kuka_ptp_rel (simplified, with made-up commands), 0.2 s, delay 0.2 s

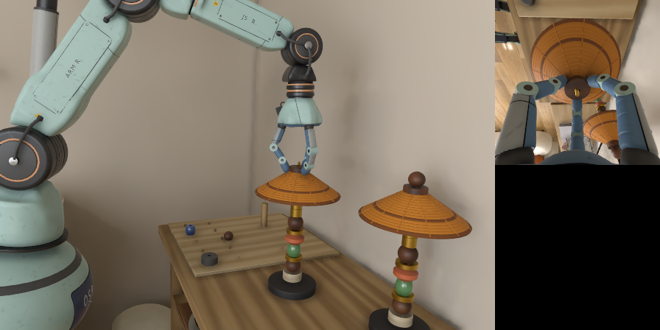R joints 1 20 84 -1 67 17, 528 -14 1110, 4 -1 -100, 95 -31 4, 36, tips 0 -27 146, 23 13 146, -23 13 146. Torso joints 286. Base. Camera 256 -797 1265, 19 96 -19, 98 -19 3

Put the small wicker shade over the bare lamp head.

GRIP(45.1)
SET_thumb({thumb_x 0.0, thumb_y -2.6, thumb_z 0.3})
SET_index({index_x 1.3, index_y 0.7, index_z 0.2})
SET_middle({middle_x -1.3, middle_y 0.6, middle_z 0.2})
